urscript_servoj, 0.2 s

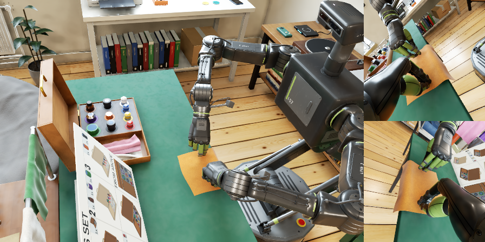R joints 91 28 -94 94 96 -45 -5, 489 28 794, 0 8 -100, 35 94 8, 0, tips 15 45 123, 24 49 125, 6 51 124, -10 42 58, -22 41 53. L joints 87 50 -88 86 125 -66 -63, 492 172 795, 0 -10 -99, 1 99 -10, 0, tips 15 -44 124, 24 -50 125, 7 -50 125, -10 -42 58, -21 -41 53. Torso joints 239. Base. Camera 837 669 1635, -27 -67 -69, -95 30 8
servoj([1.5886, 0.4918, -1.6462, 1.6486, 1.6694, -0.7820, -0.0920]) # right
rq_move(255) # right
set_thumb([0.015, 0.045, 0.123]) # right
set_index([0.024, 0.049, 0.125]) # right
set_middle([0.006, 0.051, 0.124]) # right
set_ring([-0.010, 0.042, 0.058]) # right
set_little([-0.022, 0.041, 0.053]) # right
servoj([1.5159, 0.8782, -1.5445, 1.5048, 2.1903, -1.1535, -1.1070]) # left
rq_move(255) # left
set_thumb([0.015, -0.044, 0.124]) # left
set_index([0.024, -0.050, 0.125]) # left
set_middle([0.007, -0.050, 0.125]) # left
set_ring([-0.010, -0.042, 0.058]) # left
set_little([-0.021, -0.041, 0.053]) # left
set_torso([0.239])
set_base([0.000, 0.000, 0.0000])

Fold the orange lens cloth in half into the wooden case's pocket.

servoj([1.6242, 0.5126, -1.6762, 1.7158, 1.6559, -0.7628, -0.0323]) # right
set_thumb([0.017, 0.056, 0.119]) # right
set_index([0.021, 0.042, 0.123]) # right
set_middle([0.006, 0.046, 0.122]) # right
set_ring([-0.010, 0.043, 0.056]) # right
set_little([-0.021, 0.042, 0.052]) # right
servoj([1.5256, 0.9177, -1.5459, 1.5777, 2.1842, -1.1401, -1.0716]) # left
set_thumb([0.017, -0.056, 0.119]) # left
set_index([0.022, -0.043, 0.123]) # left
set_middle([0.006, -0.043, 0.122]) # left
set_ring([-0.010, -0.043, 0.057]) # left
set_little([-0.022, -0.041, 0.052]) # left
set_torso([0.233])
